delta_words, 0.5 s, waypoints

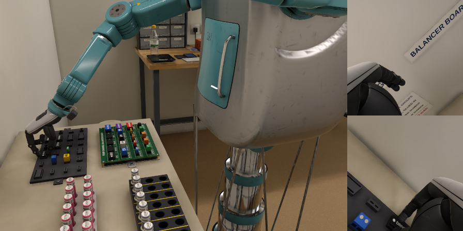R -404 452 773, -2 100 -1, -97 -3 -25, 5, tips 15 32 124, 16 59 126, 6 44 69. L -290 -31 637, 0 100 0, 97 0 25, 96, tips 15 12 123, 21 -106 124, 4 -106 125. Base. Camera 476, 0 39 92, 100 0 0

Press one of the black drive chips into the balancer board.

R right 1 up 7 tipaway 0 close 5t501508498i501493498m500500499 L right 0 tipaway 0 B500500500
